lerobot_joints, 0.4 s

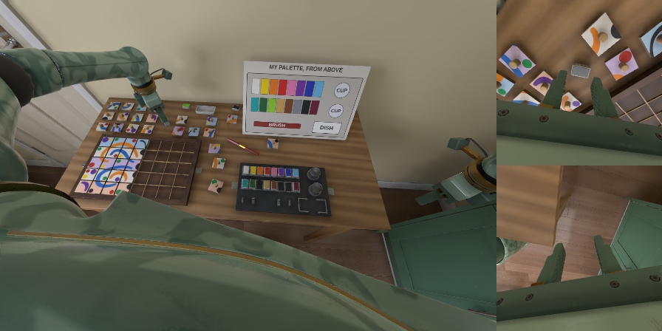R joints 74 71 -88 104 104 -89 21, 421 -397 106, 0 -1 -100, 64 -77 1, 44. L joints 79 59 -102 65 114 -74 -13, 489 495 48, -1 0 -100, -64 -77 0, 37. Torso joints 365. Base. Camera 118 20 582, 44 15 -88, 31 -95 0
{"right_j1.pos": 74.5, "right_j2.pos": 71.0, "right_j3.pos": -88.0, "right_j4.pos": 104.0, "right_j5.pos": 104.1, "right_j6.pos": -88.6, "right_j7.pos": 20.8, "right_grip.pos": 40, "left_j1.pos": 79.2, "left_j2.pos": 59.2, "left_j3.pos": -102.0, "left_j4.pos": 65.4, "left_j5.pos": 114.1, "left_j6.pos": -74.2, "left_j7.pos": -13.0, "left_grip.pos": 34, "t1.pos": 365.0, "forward.pos": 0.0, "left.pos": 0.0, "turn_left.pos": 0.0}

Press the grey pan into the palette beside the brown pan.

{"right_j1.pos": 74.5, "right_j2.pos": 71.0, "right_j3.pos": -88.1, "right_j4.pos": 104.0, "right_j5.pos": 104.1, "right_j6.pos": -88.6, "right_j7.pos": 20.8, "right_grip.pos": 40, "left_j1.pos": 78.9, "left_j2.pos": 59.1, "left_j3.pos": -102.0, "left_j4.pos": 65.6, "left_j5.pos": 113.2, "left_j6.pos": -73.3, "left_j7.pos": -12.3, "left_grip.pos": 34, "t1.pos": 365.0, "forward.pos": 0.0, "left.pos": 0.2, "turn_left.pos": 0.0}
